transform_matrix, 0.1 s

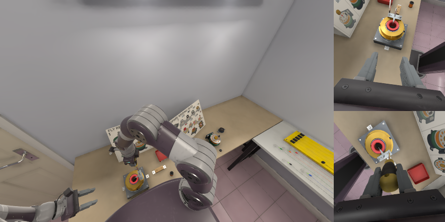R 352 18 263, 1 1 -100, 93 -36 1, 32. L 295 262 206, 12 -68 -72, -99 -13 -5, 50. Base. Camera 16 -35 941, 65 -33 -69, -45 -89 0
right matrix: 0.355 0.935 0.012 0.352 0.935 -0.355 0.009 0.018 0.012 0.008 -1.000 0.263; gripper: 0.032
left matrix: 0.058 -0.990 0.125 0.295 -0.717 -0.128 -0.685 0.262 0.694 -0.050 -0.718 0.206; gripper: 0.050
base: 0.000 0.000 0.000

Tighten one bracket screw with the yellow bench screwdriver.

right matrix: -0.144 0.989 0.008 0.349 0.989 0.144 0.011 0.021 0.009 0.010 -1.000 0.264; gripper: 0.000
left matrix: 0.058 -0.990 0.125 0.295 -0.717 -0.129 -0.685 0.262 0.694 -0.051 -0.718 0.206
